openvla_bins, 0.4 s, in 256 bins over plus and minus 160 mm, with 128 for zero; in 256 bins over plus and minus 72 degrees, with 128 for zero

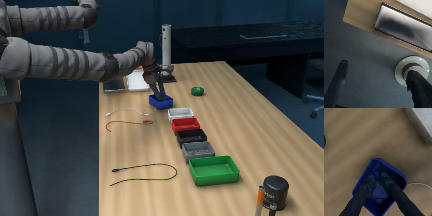R 4 -40 1563, 31 78 54, -25 61 -75, 10. L -412 -366 1814, 1 91 42, 38 39 -84, 124. Camera 656, -1 -91 -42

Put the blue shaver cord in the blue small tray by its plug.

128 129 129 128 128 128 16 128 128 128 128 128 128 255
